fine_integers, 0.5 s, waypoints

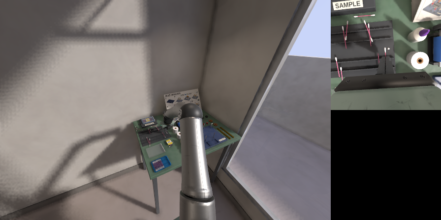R 685 -194 47, 30 -1 -95, -1 -100 0, 1. Base. Camera 14 113 719, 77 -35 -53, -41 -91 0
68502,-19385,4729,31016,-164,4734,71,0,0,0

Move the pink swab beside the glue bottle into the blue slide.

52390,-10115,4907,31080,244,4692,44,4,1,-1
